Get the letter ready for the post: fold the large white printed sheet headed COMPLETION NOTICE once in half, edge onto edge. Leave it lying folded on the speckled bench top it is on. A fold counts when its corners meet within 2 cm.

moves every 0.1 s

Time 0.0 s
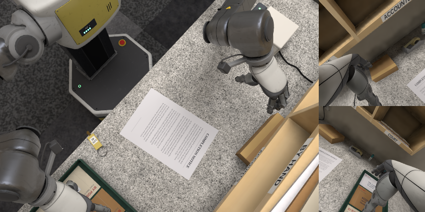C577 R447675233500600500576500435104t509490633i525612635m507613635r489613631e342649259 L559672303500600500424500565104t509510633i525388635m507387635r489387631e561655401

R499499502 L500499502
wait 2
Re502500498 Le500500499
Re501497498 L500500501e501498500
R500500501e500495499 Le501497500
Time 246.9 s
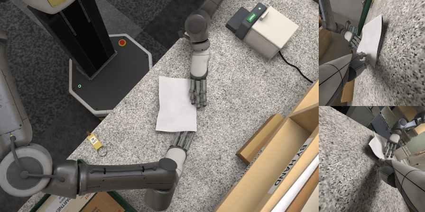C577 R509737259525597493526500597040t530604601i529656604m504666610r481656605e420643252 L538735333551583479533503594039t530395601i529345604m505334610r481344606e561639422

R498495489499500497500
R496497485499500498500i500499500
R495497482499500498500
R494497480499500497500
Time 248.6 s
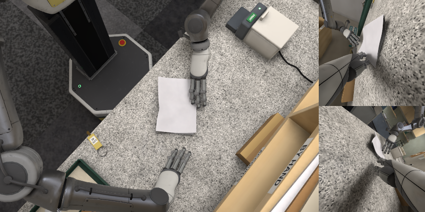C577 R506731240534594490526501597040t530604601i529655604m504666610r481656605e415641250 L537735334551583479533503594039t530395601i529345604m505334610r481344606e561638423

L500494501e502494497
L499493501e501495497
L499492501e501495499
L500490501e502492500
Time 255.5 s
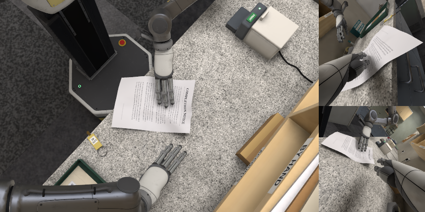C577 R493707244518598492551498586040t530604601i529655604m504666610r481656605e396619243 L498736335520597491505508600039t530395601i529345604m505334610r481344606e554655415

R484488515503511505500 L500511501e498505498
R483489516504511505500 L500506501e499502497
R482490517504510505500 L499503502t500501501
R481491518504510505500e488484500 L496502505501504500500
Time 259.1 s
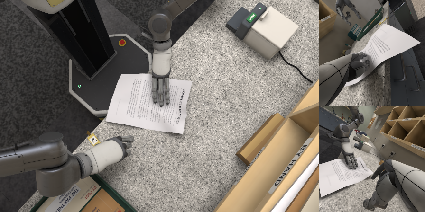C577 R462699270518597518591477535041t512510634i516587636m506547580r489543572e362604248 L496739337519597488512509599039t530396600i529345604m504334610r481344606e554656416

R479501519510513493500t502510500i500490500
R478502519509513493500t502510500i500495500
R479502520509513493500t499499500
R480501519508512494500t500502500i501493499m500500499r500500498 Lt498506508
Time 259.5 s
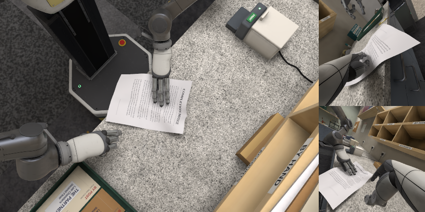C577 R453700277532591526592464513030t513517634i516580636m507547580r489543571e349607253 L496739337519597488512509599040t530396600i529345604m504334610r481344606e554656416

R481501518507511495500t500498500i500498500m500500501r501500500
R482502518507510495500t501503500m500500501 Lt499504506
R482502518508511494500t500501500i499501500r500500501e464525523 Lt498506507e500499496
R481503519507510494500t500506499i500495499m500500499r499500499 Lt498507507
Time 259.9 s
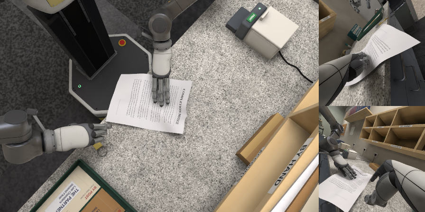C577 R446700284543586529590457494027t513519634i516578635m507547580r490543571e335613261 L496739337519597488512510599038t531394600i529345604m504334610r481344606e554656416

R480504522506508493500t500502500i500501500m500501500r499500500 Lt498508508
R479507525504506491500i500501500
R479514534501504489500t500501500i500502500m500500501 Lt498508509
R479522543499502488500 Lt498509510
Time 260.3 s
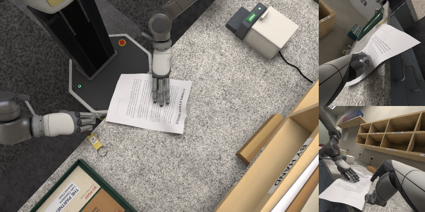C577 R438704295556578528583446486025t514522634i517578635m507547581r489543571e319626276 L496739337519597488512510599039t530396600i529345604m504334610r481344606e554656416

R485528548498501487500
R491531548498500487500 Lt498508508
R498532538498499488500 Lt498507508
R504532527498499490500 Lt498508509
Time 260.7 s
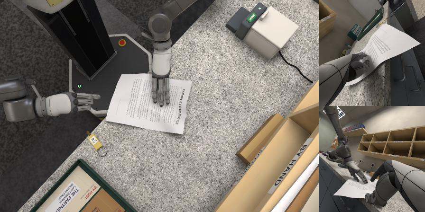C577 R435717312569567526572431488024t514523634i517578635m507547581r489543571e316644286 L496739337519597488512509599040t530396600i529345604m504334610r481344606e554656415

R507533518499499491500 Lt499502503
R509533514499500492500 Lt500501502
R510528511499500493500 Lt500500501
R512521509499500495500 Lt499503504
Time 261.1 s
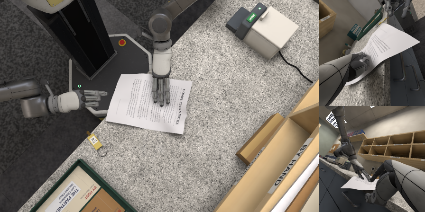C577 R439729317577559525563423489024t514523634i517578635m507547581r489543571e322661290 L496739337519597489512509599038t531394599i529345604m504334610r481344606e554656416

R515513505499500497500 Lt500501501
R519507501499500498500 Lt500500501
R519502498
R518499497e511508495 Lt500499499
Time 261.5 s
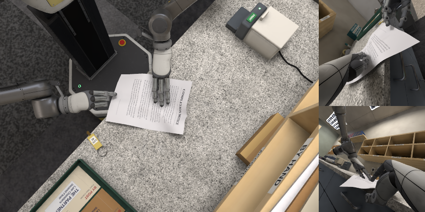C577 R447732317578557525561421489024t514523634i517578635m507547581r489543571e327669291 L496739337520597489512509599037t531393598i529345604m504334610r481344606e554656415

R515498498e509506496 Lt500501500
R512496499 Lt500501501
R509492499
R506489500
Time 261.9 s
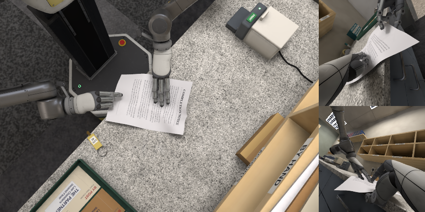C577 R452730316578557525561421489024t514523634i517578635m507547581r489543571e329670290 L496739337520597489512509599036t531393597i529345604m504334610r481344606e554656415

R504492500
Lt500501500
R500499501
Lt500501502
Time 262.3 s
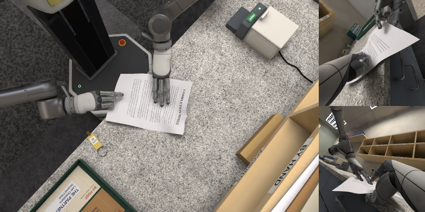C577 R453729316578557524561421489024t514523634i517578635m507547581r489543571e329670290 L496739337520597489512508599037t531393597i529345604m504334610r481344606e554656415

Lt499502504
hold
R500500501
Lt499502502
R500500501 Lt499502503
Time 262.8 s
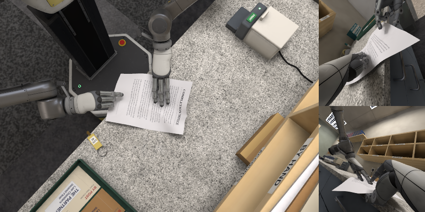C577 R453729316578557524561421489024t514523634i517578635m507547581r489543571e329670290 L496739337520597489512509599036t531393598i529345604m504334610r481344606e554656415

Lt499504504
Lt499505506
hold
Lt499503505
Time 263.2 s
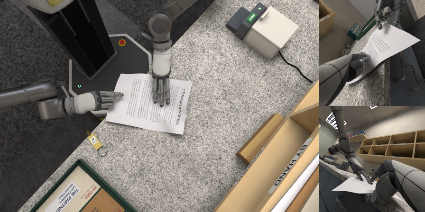C577 R453729316578557524561421489024t514523634i517578635m507547581r489543571e329670290 L496739337520597489512509599037t531393598i529345604m504334610r481344606e554656415

Rt500503500i499497500 Lt499504506
Rt501504500i500496500 Lt498506507
Ri500496500 Lt498508508
Rt501503500i500495500 Lt498506506
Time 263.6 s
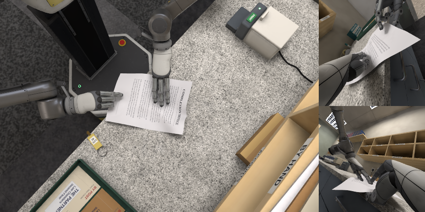C577 R453729316578557524561421489018t515526634i517574635m507547581r489543571e329670290 L496739337520597489512509599038t531394599i529345604m504334610r481344606e554656415

Rt501503500 Lt498506507
Ri500496500
Rt500503500i500495500
Lt499505506
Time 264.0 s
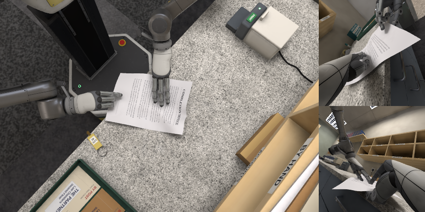C577 R452729316578557524561421489012t515530634i517569635m507547581r489543571e329670290 L496739337520597489512509599038t531394599i529345604m504334610r481344606e554656415

Rt500503501i500495500 Lt498506507
Rt500503500i500495500
Rt501504500i501495500
Rt501505500i501495500
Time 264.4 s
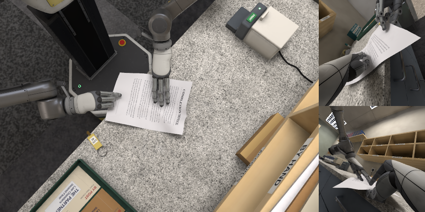C577 R453729316578557524561421489005t516534634i517563636m507547581r489543571e329670290 L496739337520597489512509599038t531394599i529345604m504334610r481344606e554656415

Ri501495500 Lt498507508
Rt500504500i500495500
Rt501504500i500495500
Rt501504500i501495499
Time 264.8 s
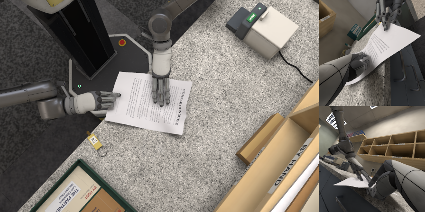C577 R452729316578557524561421489000t517539634i518557636m507547581r489543571e329670290 L496739337520597489512509599038t531394599i529345604m504334610r481344606e554656415

Rt501504500i501494498 Lt498507508
Rt501505500
Rt501505500
Rt501506500
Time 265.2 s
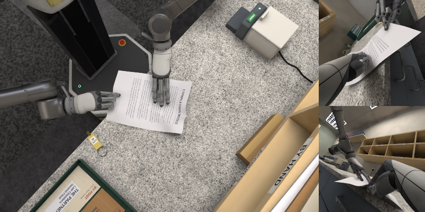C577 R453729316578557524561421489000t517541635i518556635m507547581r489543571e329670290 L496739337519597489512509599038t531394600i529345604m504334610r481344606e554656415

Rt501507499
Rt501505499i500499500
Rt501509497i501494498m500500498r500500499
Rt502513495i502489496m500500496r501500497
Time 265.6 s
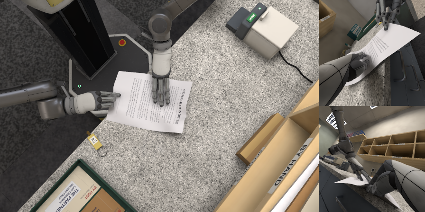C577 R452729316578557524561421489000t517542635i518557636m507547579r489543571e329670290 L496739337519597489512509599038t531394600i529345604m504334610r481344606e554656415

Rt502515495i502487496
Rt502515495m500500497r500500497 Lt498507507
Rt502515495m500500497r500500497
Rt502516495m500500497r500500497
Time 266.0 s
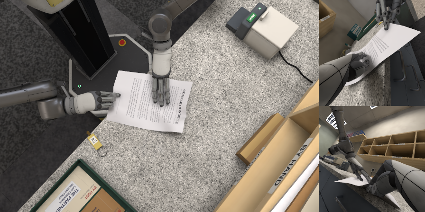C577 R453729316578557524561421489000t517542635i518555636m507547575r489543566e329670290 L496739337520597489512509599039t531395599i529345604m504334610r481344606e554656415

Rt502516495m500500497r500500497 Lt498509510
Rt502516495i502488496m500500497r500501497 Lt498507509
Rt502516495m500500497r500501497 Lt499503504
R500498501t502516494i502487495m500500497r500501497 Lt498506507
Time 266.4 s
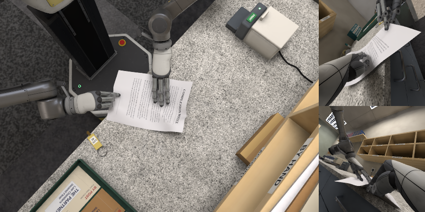C577 R452729316578557524561421489000t517542636i518555635m507547571r489544562e329670290 L496739337520597489512509599039t531395600i529345604m504334610r481344606e554656415

R503491500500500502500t502518495i502487495m500500497r500501498 Lt499504505
R506483499501500504500t502519495i502486495m500501498r500501499 Lt499504505
R509479499501500505500t502519494m500501498r500502499 Lt499502503
R510478500501500506500t502519494m500501499 Lt500501502
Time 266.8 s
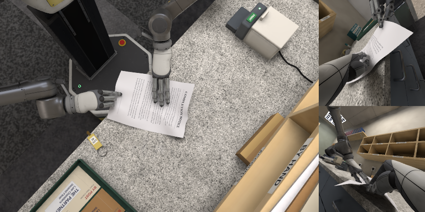C577 R455723316575561525565425489000t517543636i518555636m507548568r489546561e326669292 L496739337520597489512509599039t531395599i529345604m504334610r481344606e554656415

R514477500502500509500t502518494 Lt500500501
R516476500502499511500t502518494i503485494 Lt500499500
R515476499502499512500t502518494 Lt500499499
R514479497502500514500t502518494e524547570
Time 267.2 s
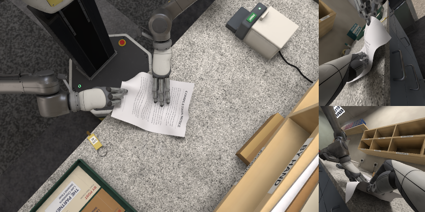C577 R461713315564572528577437487000t517544636i519557636m507548568r489547560e324682316 L496739337520597489512509599036t531392597i529345604m504334610r481344606e554656415

R516482496502501516500t502517495e537542544 Lt500501500
R518484496502501518500t502516495e544535517 Lt500501501
R519486496503501519500t502516495 L500499500500500500500
R520487497503500519500t502515495e545519473
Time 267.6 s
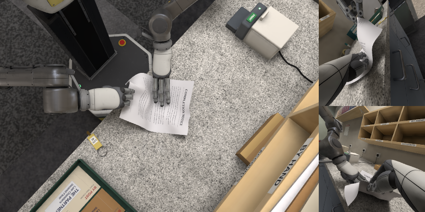C577 R468707313544584531590459484000t518546636i519558637m507548568r489547560e341697327 L496739337520597489512509599037t531393598i529345604m504334610r481344606e554656415

R519487498503500518500t502515495e541508450
R518489497503500518500t502515495e541502445
R518490497503500518500t502515495 Lt500498498
R519491497503500518500t502515495 Lt500501500
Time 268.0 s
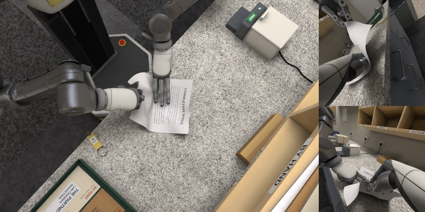C577 R476703312521591535597484483000t518546635i519558637m507548568r489547560e359699307 L496739337520597489512509599036t531392597i529345604m504334610r481344606e554656415

R520493498503500518500t502515495 Lt500502502
R521494497503500518500t502515495 Lt499503504
R523495497503499518500t502515495 Lt500500501
R524495497503499517500t502515495
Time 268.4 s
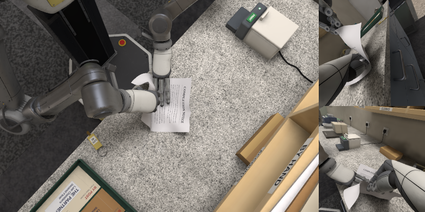C577 R484701311496592539598511483000t518546635i519558637m507548568r489547560e382697293 L496739337520597489512509599037t531393598i529345604m504334610r481344606e554656415

R516496498501500511500t502515495 Lt499502503
Rt501515495 Lt499503504
R499499501500500500500t501515495 Lt499504505
Rt501515495 Lt499503504
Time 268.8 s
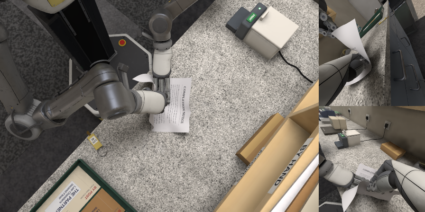C577 R487701310490591540597518483000t518546635i519558637m507548568r489547560e391695288 L496739337520597489512509599037t531393599i529345604m504334610r481344606e554656415

Rt501515495 Lt499503504
Rt501515495 Lt499504504
Rt501515495 Lt499504505
Rt501515495 Lt498507508
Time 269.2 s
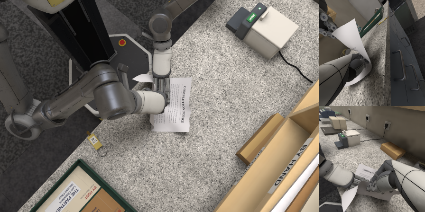C577 R487701310490591540597518484000t518546635i519558637m507548568r489547560e391695288 L496739337519597489512509599037t531394599i529345604m504334610r481344606e554656415

Rt501515495 Lt498508509
Rt501515495 Lt498507508
Rt501515495 Lt499505506
Rt501515495
Rt501515495 L500499501
Rt501515495 L499496502t499504505
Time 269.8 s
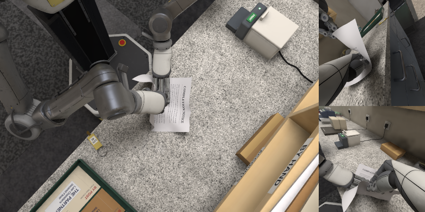C577 R487701310490591540597518483000t518546635i519558637m507548568r489547560e391695288 L496739337519597489512509599039t531395601i529345604m504334610r481344606e554655416

Rt501515495 L498496505501497500500
Rt501515495 L496497509500495500500t499503503
Rt501515495 L494498512500494499500t499503503
Rt501515495 L493499514500495499500t500499499
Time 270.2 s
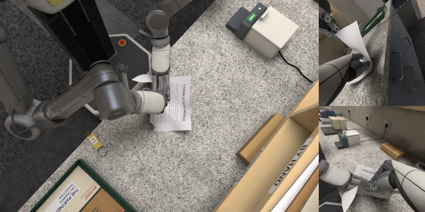C577 R487701310490591540597518484000t518546635i519558637m507548568r489547560e391695288 L495737340520597490506509599043t529399605i529345604m504334610r481344606e553658417

Rt501515495 L495500514t500499499
Rt501515495 L498500514500499500500t501497496
Rt501515495 L500501511
Rt501515495 L501502508e501498503
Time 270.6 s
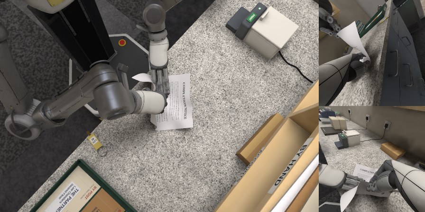C577 R487701310490591540597518483000t518546635i519558637m507548568r489547560e391695288 L494738345520597490503509600040t530396601i529345604m504334610r481344606e553660422

Rt501515495 L500504505
Rt501515495 L499505502
Rt501515495 L499504501
Rt501515495 Lt499502503
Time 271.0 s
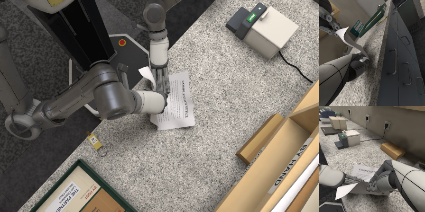C577 R487701310490591540597518484000t518546635i519558637m507548568r489547560e391695288 L494739347520597490503509600038t531394599i529345604m504334610r481344606e553660422

Rt501515495
Rt501515495 Lt499502503
Rt501515495
Rt501515495
Rt501515495 Lt499503504
Rt501515495
Rt501515495 Lt499502503
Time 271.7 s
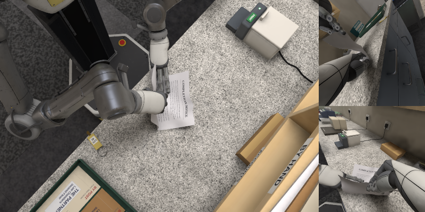C577 R487701310490591540597518483000t518546635i519558637m507548568r489547560e391695288 L494739347520597490503510599037t531394599i529345604m504334610r481344606e553660423

Rt501515495 L501501500501501499500t499504505
Rt501515495 L503502500501503499500
Rt501515495 L506502499501505500500
Rt501515495 L508502499501506500500
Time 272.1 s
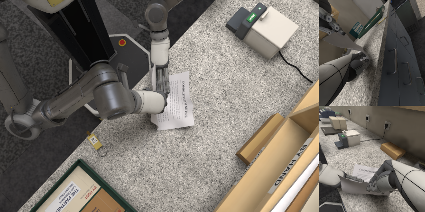C577 R487701310490591540597518483000t518546635i519558637m507548568r489547560e391695288 L495739346520597489508510599037t531393598i529345604m504334610r481344606e554658423

Rt501515495 L509502498501506499500t499505506
Rt501515495 L509501498501506499500
Rt501515495 L510501498501506500500t498506507
Rt501515495 L510501498502506500500
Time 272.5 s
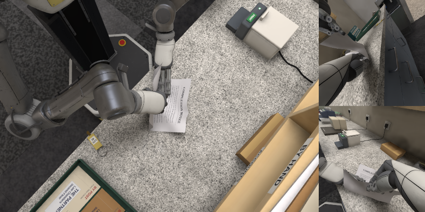C577 R487701310490591540597518483000t518546635i519558637m507548568r489547560e391695288 L498739345519597487517510598037t531393598i529345604m504334610r481344606e556653424

Rt501515495 L509501498501506500500t498507508
Rt501515495 L509502498501506500500t498508509
Rt501515495 L509502497501506499500t498509509e505488495
Rt501515495 L509501497501506499500t498509510
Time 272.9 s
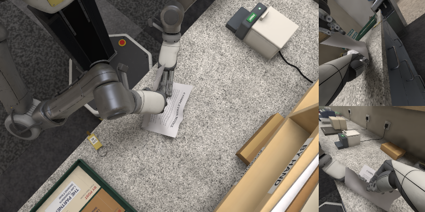C577 R487701310490591540597518483000t518546635i519558637m507548568r489547560e391695288 L502739344517597485527510596037t531394598i529345604m504334610r481344606e558649424

Rt501515495 L508501498501505499500
Rt502515495 L505502499t497510511
Rt502515495
Rt502515495
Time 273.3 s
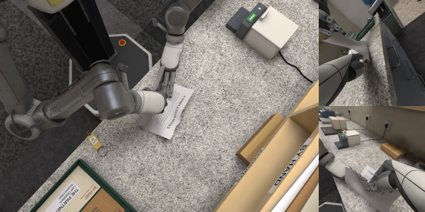C577 R487701310490591540597518484000t518546635i519558637m507548568r489547560e391695288 L503739343517597484531510594039t531395599i529345604m504334610r481344606e559647424

Rt502515495 Lt497511512
Rt502515495 Lt497513514
Rt502515495 Lt498507509
Rt502515495 Lt497511512
Rt502515495 L501502501t499505506
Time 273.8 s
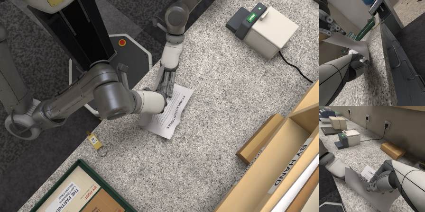C577 R487701310490591540597518484000t518546635i519558637m507548568r489547560e391695288 L503739343517597484531510594039t531395600i529345604m504334610r481344606e559647424

Rt502515495 L501500501503500497500t498507508
Rt502515495 L500499501505500494500t499503504
Rt502515495 L499497501505500493500t498506508
Rt502515495 L498497501505500493500t499502503
